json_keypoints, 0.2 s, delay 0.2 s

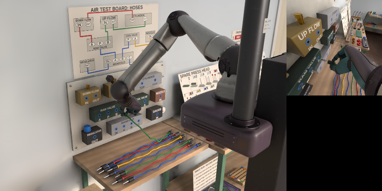R 587 39 1052, 52 0 -86, 0 -100 1, 3, tips 15 34 124, 16 59 125, 7 45 63, -10 43 56, -22 42 51. Base. Camera -405 790 1604, 71 -61 -35, -66 -75 0
{"arm": {"points": [524.8, 39.0, 1155.2, 586.6, 50.2, 1052.3, 586.6, 27.1, 1052.4], "thumb": [15.3, 33.8, 124.4], "index": [15.7, 58.7, 125.3], "middle": [6.7, 45.1, 62.7], "ring": [-10.1, 43.2, 55.8], "little": [-22.3, 42.0, 50.6]}, "base": [0.0, 0.0, 0.000]}

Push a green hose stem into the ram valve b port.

{"arm": {"points": [547.9, 36.6, 1157.5, 603.3, 46.9, 1051.1, 603.6, 26.4, 1051.3], "thumb": [16.9, 43.1, 121.6], "index": [17.2, 49.0, 121.9], "middle": [6.6, 45.3, 63.3], "ring": [-10.2, 43.4, 55.7], "little": [-22.0, 42.0, 50.4]}, "base": [0.0, -0.1, 0.000]}
